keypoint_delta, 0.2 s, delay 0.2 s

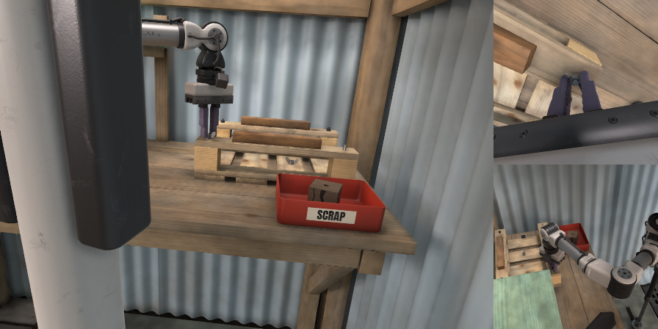R -85 172 800, 0 100 0, -79 0 -61, 15. Base. Camera 1091, 2 30 95, 100 -7 0

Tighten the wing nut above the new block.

R500500500492500483509500516 B500500500
